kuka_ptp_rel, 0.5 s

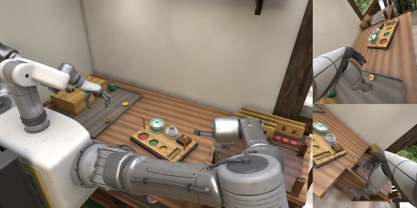R joints 42 121 -56 122 -82 31 -163, 446 -442 176, 0 0 -100, 100 9 0, 70, tips 12 8 134, 25 94 136, 6 94 135, -11 94 131. L joints 108 87 -124 144 47 -28 52, 492 206 149, 5 1 -100, -67 74 -3, 70, tips 11 -7 134, 25 -94 136, 6 -94 135, -11 -44 71. Torso joints 643. Base. Camera -247 -572 866, 71 41 -57, 49 -87 -2

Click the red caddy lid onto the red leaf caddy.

R: PTP_REL {A1 -0.01, A2 -0.09, A3 0.01, A4 -0.11, A5 0.05, A6 0.05, A7 -0.08}
R: GRIP(69.8)
L: PTP_REL {A1 -0.33, A2 15.77, A3 4.79, A4 -6.50, A5 52.50, A6 -3.77, A7 -64.85}
L: GRIP(70.0)
